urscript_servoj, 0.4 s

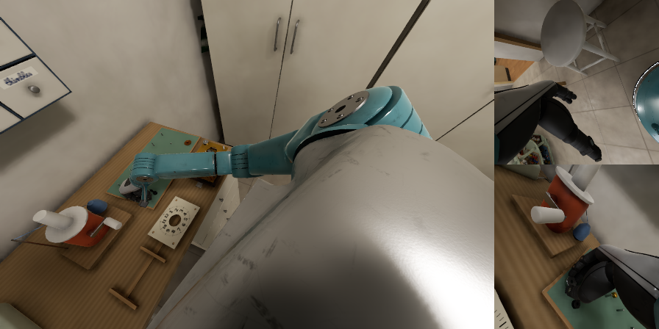R joints 42 11 -47 76 24 -58 14, 554 -43 785, 0 0 -100, 87 49 0, 14, tips 14 31 124, 24 61 125, 6 60 125. L joints -17 37 -34 102 7 -83 80, 103 306 611, -63 -10 -77, -52 -68 51, 96, tips 15 12 123, 21 -106 124, 4 -106 125. Torso joints 319. Base. Camera 104 -59 1362, 31 -46 -83, -83 -56 0
servoj([0.7250, 0.1985, -0.8243, 1.3339, 0.4180, -1.0096, 0.2410]) # right
rq_move(217) # right
set_thumb([0.014, 0.031, 0.124]) # right
set_index([0.024, 0.061, 0.125]) # right
set_middle([0.006, 0.060, 0.125]) # right
servoj([-0.2967, 0.6377, -0.6004, 1.7721, 0.1258, -1.4494, 1.4003]) # left
rq_move(0) # left
set_thumb([0.015, 0.012, 0.123]) # left
set_index([0.021, -0.106, 0.124]) # left
set_middle([0.004, -0.106, 0.125]) # left
set_torso([0.319])
set_base([0.000, 0.000, 0.0000])

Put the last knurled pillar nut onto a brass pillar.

servoj([0.7288, 0.2024, -0.8214, 1.3528, 0.4203, -1.0286, 0.2449]) # right
rq_move(255) # right
set_thumb([0.016, 0.043, 0.121]) # right
set_index([0.023, 0.053, 0.123]) # right
set_middle([0.006, 0.056, 0.123]) # right
set_base([0.000, 0.000, 0.0002])
